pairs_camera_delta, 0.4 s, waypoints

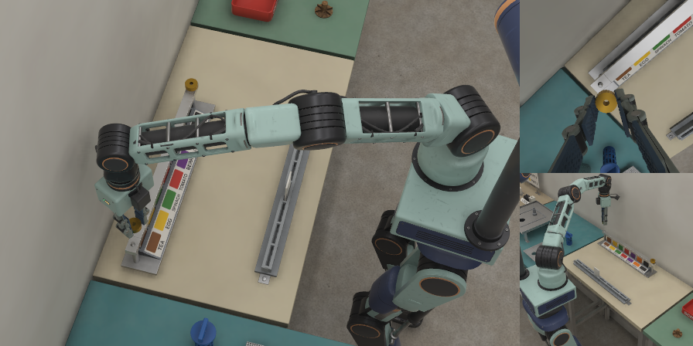R -255 100 1750, -2 51 86, 65 -65 40, 28. Base. Camera 2585, 3 -52 -85

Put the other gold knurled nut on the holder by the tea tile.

position x=-5 y=+1 z=-2 rotation rx=-0.2 ry=-2.1 rz=-3.1 grip=-28 | base forward=+0 left=+0 turn_left=+0.0
